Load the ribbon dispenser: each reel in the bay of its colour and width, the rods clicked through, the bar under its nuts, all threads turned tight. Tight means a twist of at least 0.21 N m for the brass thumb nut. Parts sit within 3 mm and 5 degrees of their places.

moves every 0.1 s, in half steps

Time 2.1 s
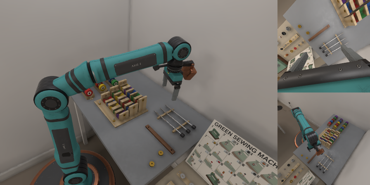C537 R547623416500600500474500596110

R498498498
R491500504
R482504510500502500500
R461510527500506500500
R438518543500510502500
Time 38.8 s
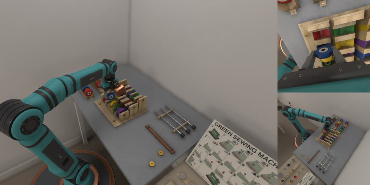C537 R463681472500600499578500562055

hold
hold
hold
R500512500
R498524500
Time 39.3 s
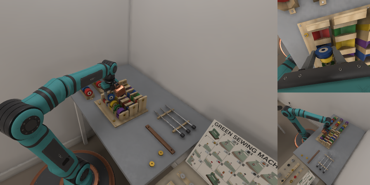C537 R463683472501600499578500562055

R498536500
R498538500
R498534500
R500526500
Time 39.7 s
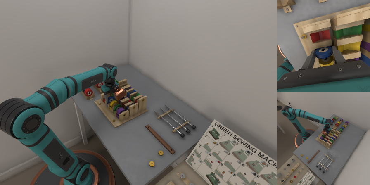C537 R463689472501600499578500562055

hold
R500506498
hold
R498500498
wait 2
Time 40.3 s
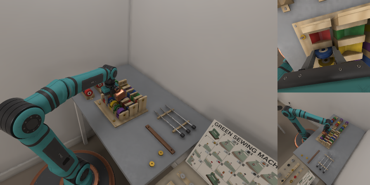C537 R463690472501600499578500562055

R498500498500500500510
R500500498500500500506
hold
hold
R498492500
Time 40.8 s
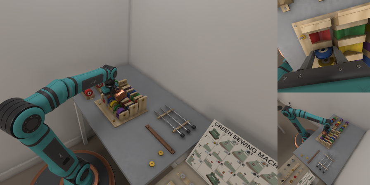C537 R463691472501600499578500562061

R498482500
R498462500
R498438498
R488422503
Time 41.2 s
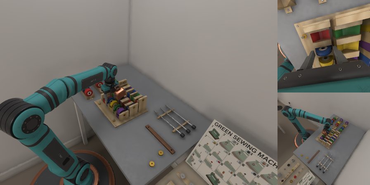C537 R463686472501600499578500562061

R470420513
R443436527
R415460542
R397482550500500502500
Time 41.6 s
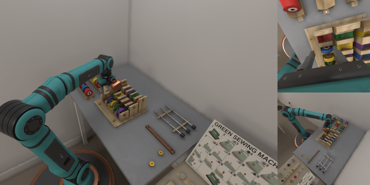C537 R456674476501600499579500562061

R386498557
R384508557502500502511
R382516558502500502500
R389518554
